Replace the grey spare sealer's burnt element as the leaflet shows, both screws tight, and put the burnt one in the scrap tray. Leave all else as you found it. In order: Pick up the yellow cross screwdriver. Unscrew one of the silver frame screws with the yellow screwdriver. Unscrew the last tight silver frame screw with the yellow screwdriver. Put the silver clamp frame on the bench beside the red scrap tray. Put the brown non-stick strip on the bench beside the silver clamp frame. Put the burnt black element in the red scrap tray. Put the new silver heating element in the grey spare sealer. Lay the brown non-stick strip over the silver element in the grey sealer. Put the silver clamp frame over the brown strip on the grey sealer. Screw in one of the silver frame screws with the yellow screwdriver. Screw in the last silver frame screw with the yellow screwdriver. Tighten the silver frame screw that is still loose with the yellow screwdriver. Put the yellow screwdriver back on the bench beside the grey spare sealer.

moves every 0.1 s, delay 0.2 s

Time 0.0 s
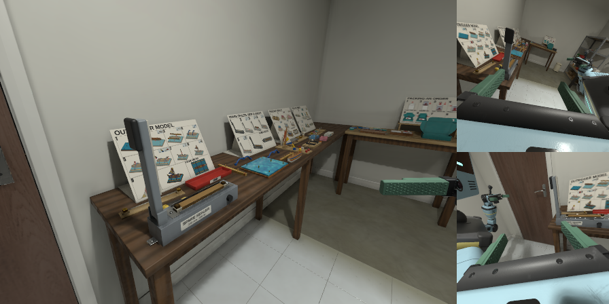C518 R555531293402510520520502598110e635594257 L420524265567509574574490434110e381591197 E473518

hold
R500499500 L500498500
R500495500e498497503 L500495500e498492493
R500490499e497493504 L500490499e497486488
R500486499e498489503 L500486499e497482488
R500482499e499484503 L501482499e498478490
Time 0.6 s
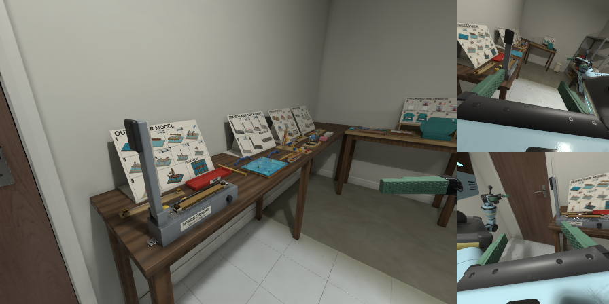C518 R555531293402510520520502598110e634594259 L420524266567509574574490434110e380590195 E473518

R501478500e499480504 L501477500e497474491
R501474500501500500500e500477506 L500474500e496470492
R500474500e501477506 L499474500501500500500e497472493
R500476500e501477505 L500475500e498474494
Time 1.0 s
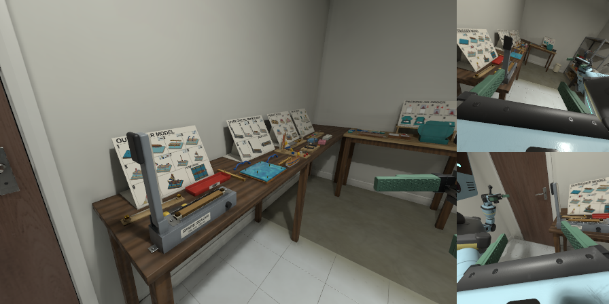C518 R554529295402510520520501598110e633594264 L419523268567509574574490434110e378587194 E473518

R500480500e500481502 L500480500e499477495
R500480500e499482502 L500480499e500478496
R500479500e499481502 L500479500e500477496
R500478500e500479502 L500478500e500475496
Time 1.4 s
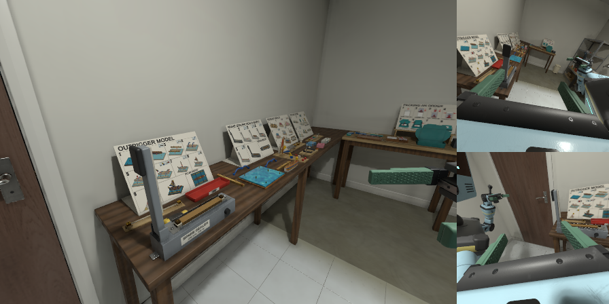C518 R553529297402509520520501598110e632594267 L418522269567508574574491434110e376586193 E473518

R500480500e499481501 L500480500e500477496
R500479500e499481501 L500479499e500477496
R500477499e499479501 L500477499e500475496
R500477499e499479501 L500477500e500474495
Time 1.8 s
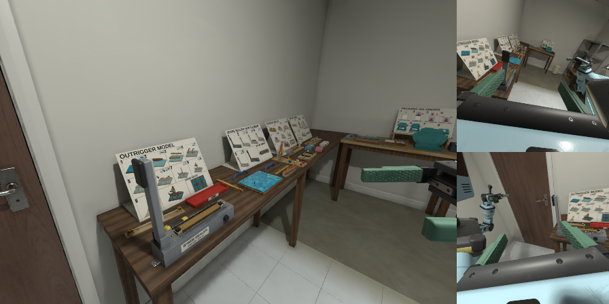C518 R552529300402509520520501598110e631594271 L417522272567508574574491434110e375585194 E473518

R500478500e499479500 L500478500e501475495
R501477500501500501500e499479500 L500477499e501475495
R501479500e499481499 L500478499501500501500e502477495
R500480499e499481499 L500480500e502477495
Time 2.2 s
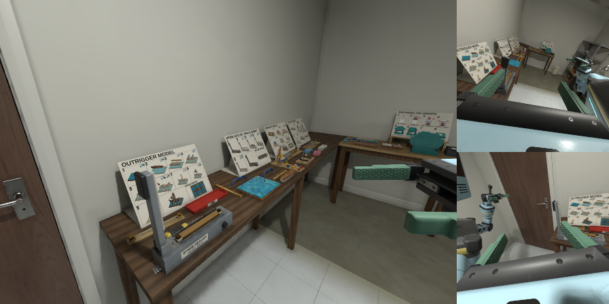C518 R550529303402509520520500598110e629595274 L416522275567508574574491434110e374584195 E473518

R500479499e499480500 L501479500e503477495
R500480500e498480499 L500479499e503477494
R501480500e499480498 L500480499e504476493
R501479499e499479498 L500479500e504475493
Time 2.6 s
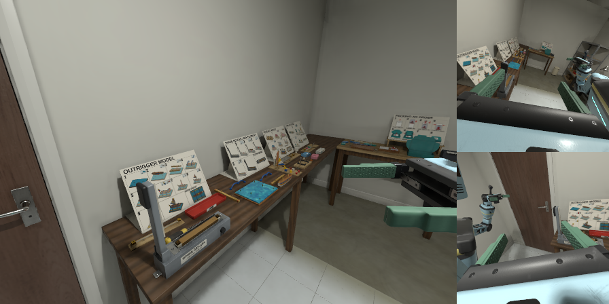C518 R548531307402508520520500598110e626597279 L413524279567508574574492433110e372585198 E473518

R500479499e499479497 L500480500e505475492
R500480500e499479496 L500480500e506475491
R499483501e498481495 L499483501e507476490
R499488502e498484493 L499488502499500499500e508479489
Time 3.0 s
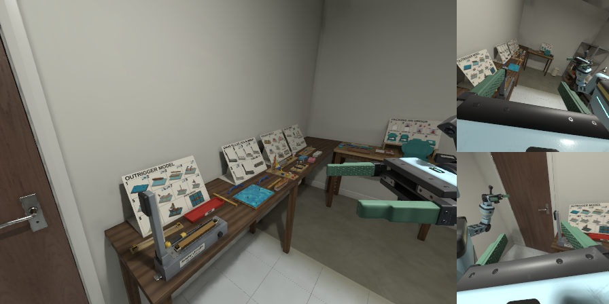C518 R544533314402508520520500598110e621600285 L410526286567508574574493433110e371585202 E473518

R499492502499500499500e499489495 L499494502e506485491
R499498502498500499500e499494498 L498500503e503492495
R499501503 L499503503498499500500
L500500501499499500500
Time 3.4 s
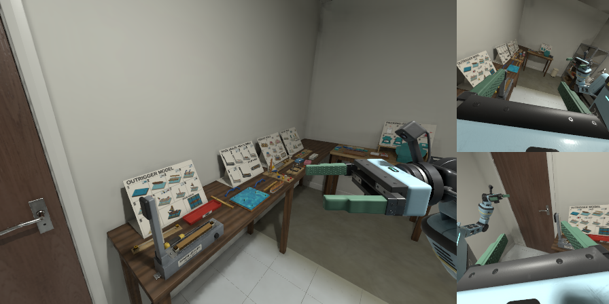C517 R540537323402510519520502598110e617602290 L405531295567508574574491433110e369586206 E473518

hold
hold
hold
hold
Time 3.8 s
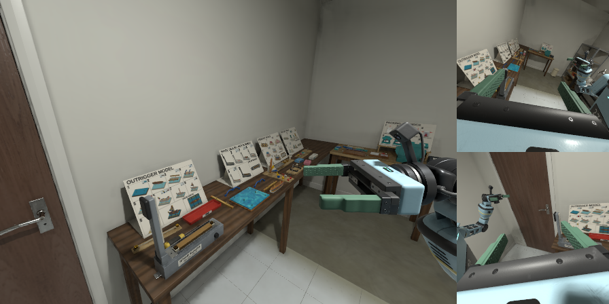C518 R540537323402510520520502598110e617602290 L405531295567509574575490434110e369586205 E473518

L500501499500500501500
L501506500498500503500e497495495
L501513500496499506500e495491489
L500519500495498509500e495488484
L499525499494498510500e494486480
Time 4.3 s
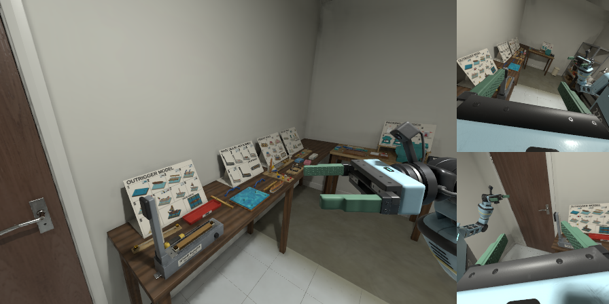C518 R540537323402510520520502598110e617602290 L406533295566513574575491435110e368584203 E473518

L497532497492498512500e494483475
L495538494490497513500e494480472
L492540490490497514500e496476469
L488547486488497514500e498476467
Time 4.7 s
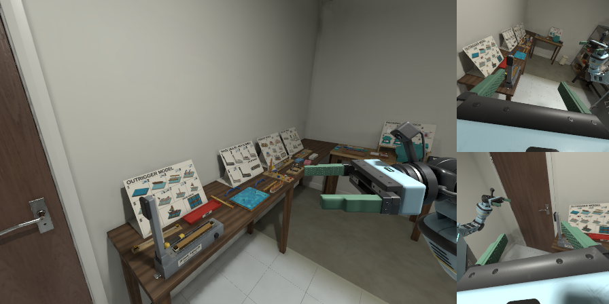C518 R540537323402510520520502598110e617602290 L405546295560531574578497438110e366576192 E473518

L484548481487496514500e500473465
L481550476486496513500e502472464
L479549470485497512500e505472464
L479547464485496510500e508472464
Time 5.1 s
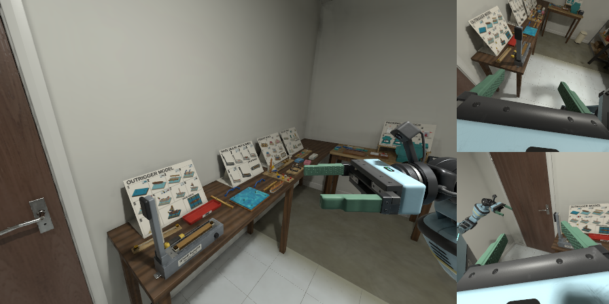C518 R540537323402510520520502598110e617602290 L399567288547555569581503442110e365565177 E473518

L479543460486496509500
L480542458486496508500
L482533458488496507500
L485531459488496505500e514480474
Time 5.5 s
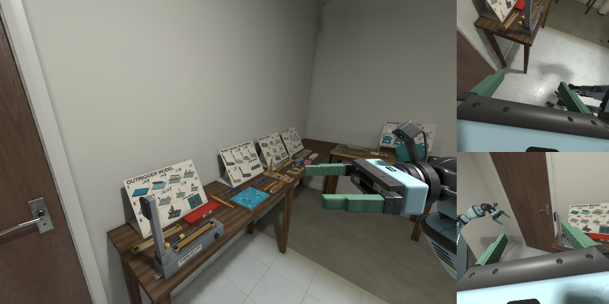C518 R540537322402510519520502598110e618601290 L390586271534575557584504446110e370553161 E473518

L488526462490497503500e513487479
L490519467492497503500
L493517472493497502500
L495510480495498501500
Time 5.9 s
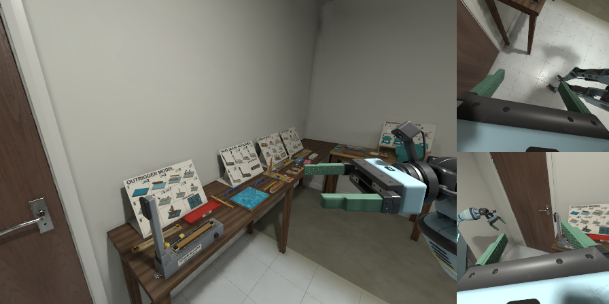C517 R540537323402510520520502598110e617602290 L383600255525585546587502450110e376546152 E473518

L498506488
L499502495
L499500499499500500500
L500500500
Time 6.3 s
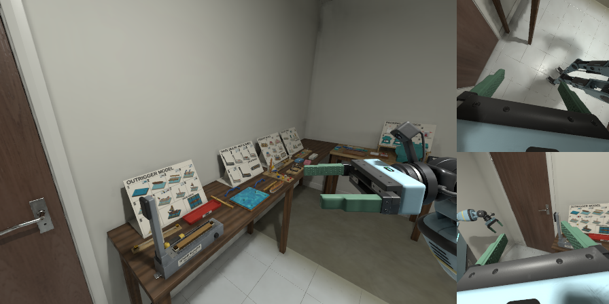C518 R540537323402510520520502598110e617602290 L381604247523588542588500452110e378542148 E473518

hold
R500501500
R493519504499499492500
R484544509498497481500
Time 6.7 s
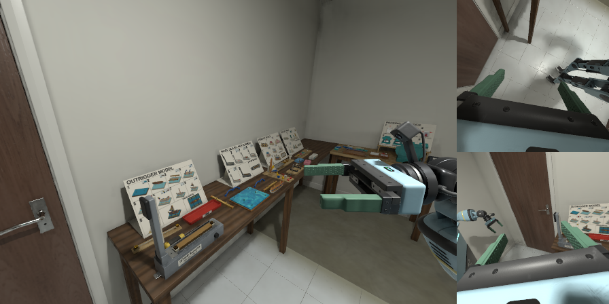C518 R540537323402510520520502598110e617602290 L381604247523588541588499452110e378542149 E473518

R480558513498496475500
R480561513498496474500
R481560513498496474500
R481557512498496475500
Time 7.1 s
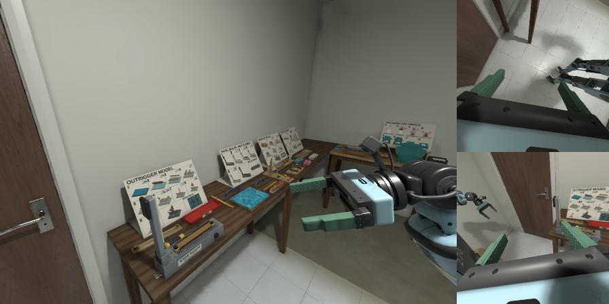C518 R533556327408537514515500599110e622595290 L381604247523588541588499452110e378542149 E473518

R484549510499496479500
R489538508499497484500
R492530507499498487500e499473515
R493527507500499488500e488497518
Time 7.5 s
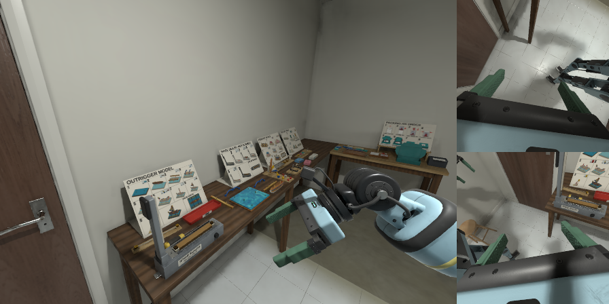C518 R525582332427568507508499600110e626578296 L381604247523588541588500452110e378542149 E473518

R491533509500498485500e471524526
R486543511499497480500e455537532
R485543511498497481500e456529528
R491523506500498489500
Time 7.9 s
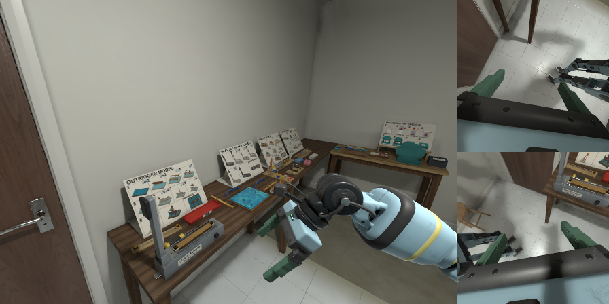C517 R522594335441581504505499600110e615585306 L381604247523588541588500452110e378542149 E473518

R499507501
hold
hold
hold
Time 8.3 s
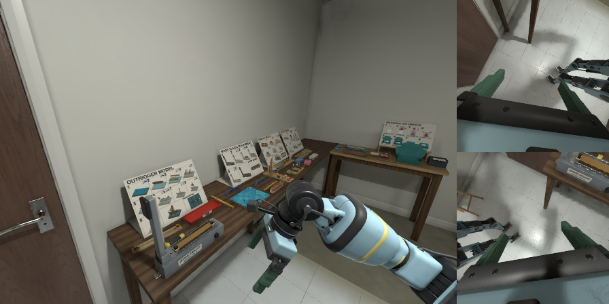C518 R519603338453588502502499600110e609588310 L381604247523588541588500452110e378542149 E473518

hold
hold
R500500500
hold
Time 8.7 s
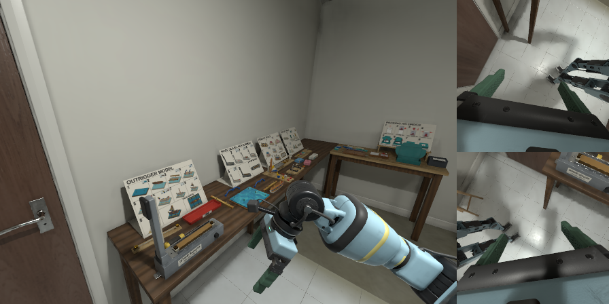C518 R519603338453588502502499600110e609588310 L381604247523588541588499452110e378542149 E473518

hold
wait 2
B501498501
B501496503
R500500501 B502494504
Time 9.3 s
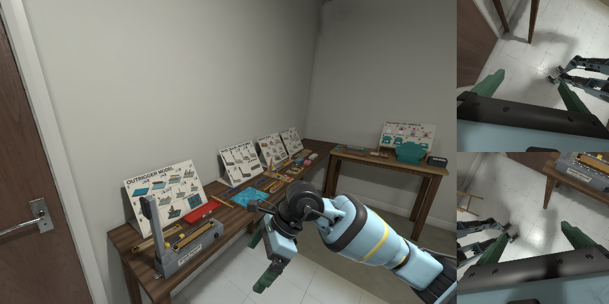C518 R519603338453588502502499600110e609588311 L381604247523588541588500452110e378542149 E473518

B503492505
B503490505
B503488506
B504487508
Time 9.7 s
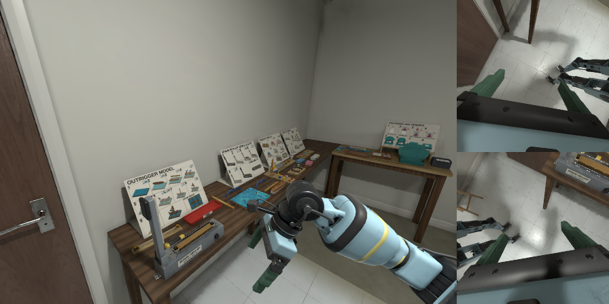C518 R519603338453588502502499600110e609588311 L381604247523588541588500452110e379542149 E473518

B505486509
B506484510
B506482511
B506480512
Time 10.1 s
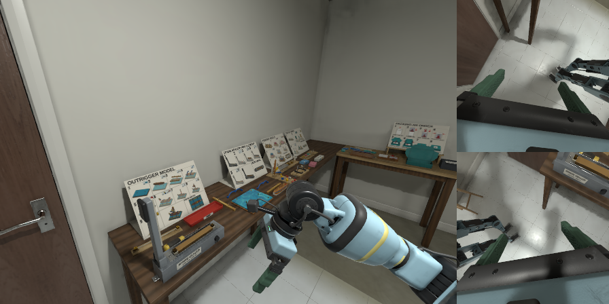C517 R519603338453588502502499600110e609588310 L381604247523588541588500452110e378542149 E473518

B507478512
B508477513
B508476514
B508474516
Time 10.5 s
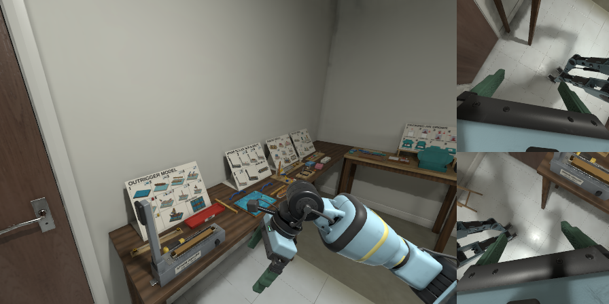C517 R519603338453588502502499600110e609588312 L381604247523588541588500452110e379542149 E473518

B509473517
B510472517
B510470517
B510469518
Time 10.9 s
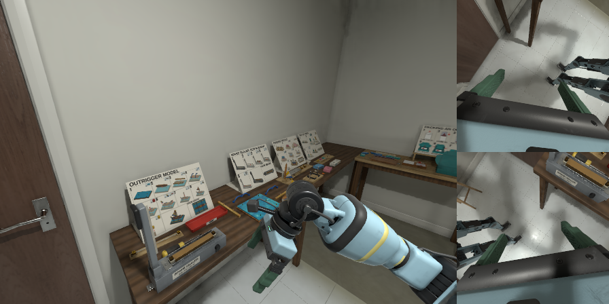C517 R519603338453588502502499600110e609588312 L381604247523588541588500452110e380542149 E473518

B511468519
B511467520
B511466520
B512465521
